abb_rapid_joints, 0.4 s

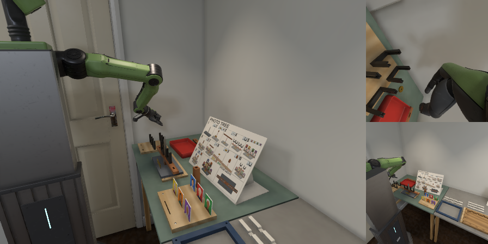R joints -44 80 105 -62 60, 319 -613 176, -22 -69 -70, 96 -28 -3, 13, tips 14 27 124, 15 67 125, 6 43 74, -10 40 66. Torso joints 817. Base. Camera -926 -221 558, 88 -39 -28, -42 -91 -3
MoveAbsJ [-44.2,80.0,105.1,-61.6,59.8], vmax, fine, tool0;
g_MoveTo 12.8;
Set_thumb [14.4,27.2,123.8];
Set_index [15.5,67.0,125.2];
Set_middle [6.5,43.0,74.0];
Set_ring [-9.6,40.1,65.5];
Set_torso [816.7];
Set_base [0.0,0.0,0.0];

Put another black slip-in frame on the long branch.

MoveAbsJ [-46.8,82.4,105.3,-61.4,63.4], vmax, fine, tool0;
g_MoveTo 13.0;
Set_thumb [13.8,26.6,123.7];
Set_index [15.4,66.7,125.1];
Set_middle [6.5,43.1,74.2];
Set_ring [-9.6,40.1,65.6];
Set_base [53.2,0.9,1.8];
